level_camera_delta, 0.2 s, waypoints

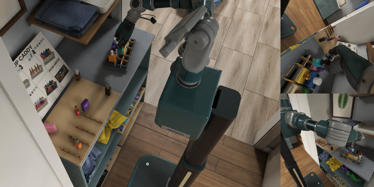R -29 1150 1045, -36 93 8, -25 -1 -97, 13, tips 15 32 124, 23 60 125, 6 60 126, -10 43 56, -22 42 51. Base. Camera 1321, 5 84 54, 100 -6 0

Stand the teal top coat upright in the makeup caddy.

R501526504501499499487t501515496i499493498m500492497r500500500l500500500 B500500500
